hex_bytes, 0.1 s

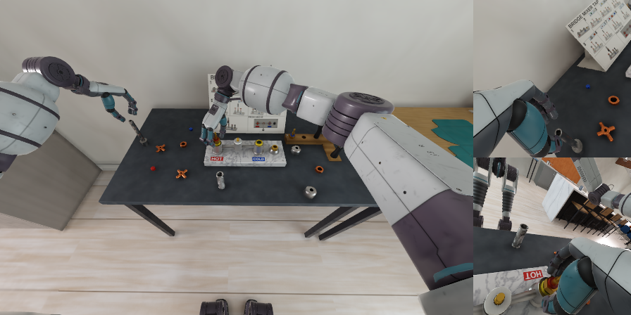R -93 516 519, -1 100 0, -66 -1 -75, 45, tips 21 26 153, 34 91 155, 9 91 155. L -491 432 589, 0 100 0, -38 0 -93, 34, tips 21 -31 153, 34 -85 155, 9 -85 154. Base. Head 1 52. Camera 1407, 0 78 62, 100 0 0

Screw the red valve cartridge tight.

7FA7F97F87FB7FE58FA8480080D80080080D80080080D800800800800800800800B67800800800800800800800800800800800800800800
